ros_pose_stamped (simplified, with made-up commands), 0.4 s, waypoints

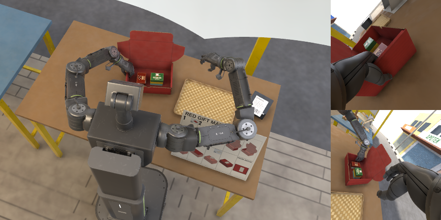R 524 -286 1150, 14 21 -97, 55 79 25, 37, tips 12 14 104, 18 64 106, 3 64 105, -11 63 102, -23 66 92. L 573 148 830, 0 0 -100, 2 100 0, 3, tips 14 -32 104, 18 -48 106, 3 -46 105, -10 -44 102, -22 -43 91. Base. Camera -466 -232 2533, 45 6 -89, 21 -98 4
right_pose: {position: {x: 0.5243, y: -0.2864, z: 1.1496}, orientation: {x: 0.297, y: 0.946, z: 0.123, w: 0.037}}
right_gripper: {position: 0.0367}
right_thumb: {thumb_x: 0.0125, thumb_y: 0.0145, thumb_z: 0.1041}
right_index: {index_x: 0.0179, index_y: 0.0636, index_z: 0.1055}
right_middle: {middle_x: 0.0032, middle_y: 0.0640, middle_z: 0.1050}
right_ring: {ring_x: -0.0110, ring_y: 0.0634, ring_z: 0.1023}
right_little: {little_x: -0.0231, little_y: 0.0657, little_z: 0.0921}
left_pose: {position: {x: 0.5732, y: 0.1480, z: 0.8299}, orientation: {x: -0.010, y: -1.000, z: -0.001, w: 0.002}}
left_gripper: {position: 0.0029}
left_thumb: {thumb_x: 0.0141, thumb_y: -0.0316, thumb_z: 0.1038}
left_index: {index_x: 0.0184, index_y: -0.0481, index_z: 0.1055}
left_middle: {middle_x: 0.0033, middle_y: -0.0462, middle_z: 0.1049}
left_ring: {ring_x: -0.0104, ring_y: -0.0439, ring_z: 0.1024}
left_little: {little_x: -0.0223, little_y: -0.0427, little_z: 0.0911}
base: {forward: 0.0000, left: 0.0000, turn_left: 0.000}

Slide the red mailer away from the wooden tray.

right_pose: {position: {x: 0.5218, y: -0.2832, z: 1.1518}, orientation: {x: 0.297, y: 0.946, z: 0.121, w: 0.038}}
right_gripper: {position: 0.0371}
right_thumb: {thumb_x: 0.0126, thumb_y: 0.0153, thumb_z: 0.1041}
right_middle: {middle_x: 0.0031, middle_y: 0.0646, middle_z: 0.1051}
right_ring: {ring_x: -0.0109, ring_y: 0.0633, ring_z: 0.1022}
right_little: {little_x: -0.0230, little_y: 0.0659, little_z: 0.0921}
left_pose: {position: {x: 0.5714, y: 0.1506, z: 0.8313}, orientation: {x: -0.009, y: -1.000, z: 0.001, w: 0.001}}
left_gripper: {position: 0.0000}
left_thumb: {thumb_x: 0.0171, thumb_y: -0.0666, thumb_z: 0.0828}
left_index: {index_x: 0.0164, index_y: -0.0251, index_z: 0.0945}
left_middle: {middle_x: 0.0042, middle_y: -0.0366, middle_z: 0.0994}
left_ring: {ring_x: -0.0095, ring_y: -0.0387, ring_z: 0.0999}
left_little: {little_x: -0.0220, little_y: -0.0419, little_z: 0.0908}
base: {forward: -0.0465, left: 0.0639, turn_left: -0.025}
